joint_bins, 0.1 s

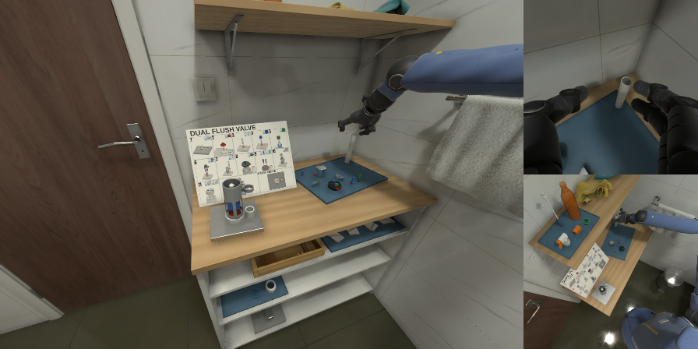R joints 122 33 -115 88 -50 -12 -130, 1071 -174 210, 77 9 -64, 11 -99 -1, 67, tips 0 -45 177, 15 43 178, -15 44 178. Torso joints 421. Base. Head 16 31. Camera 143 20 460, 83 24 -51, 27 -96 0

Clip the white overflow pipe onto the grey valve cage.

127 126 127 123 126 126 131 112 128 128 128 128 128 128 128 128 128 128 128 128 128 128 128
